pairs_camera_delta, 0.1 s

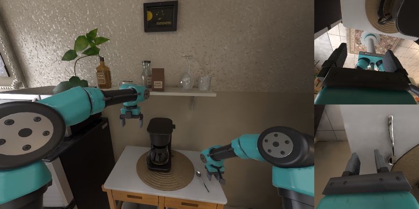R 362 471 683, 0 95 31, -100 2 -5, 40. L -142 114 601, 0 95 31, 99 3 -10, 94. Camera 1546, 0 -95 -31

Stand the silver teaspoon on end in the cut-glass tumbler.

R: position x=-20 y=+12 z=-21 rotation rx=+0.0 ry=-3.5 rz=-0.6 grip=-4 | L: position x=+0 y=+0 z=+0
